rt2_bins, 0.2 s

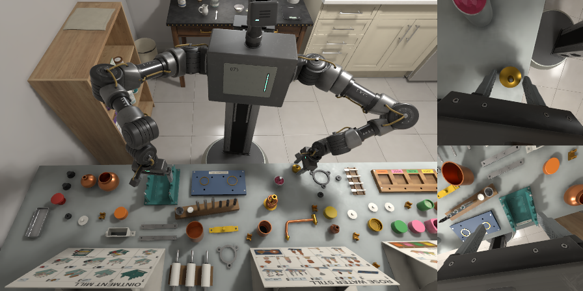R 554 -327 258, 0 0 -100, 0 -100 0, 110. L 311 311 27, 2 -26 -97, -100 -10 0, 56. Base. Camera 911 -43 1090, -54 -6 -84, -12 99 1

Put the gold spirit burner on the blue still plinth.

0 128 128 128 128 128 128 0 128 128 124 128 128 128 126 128 128 128
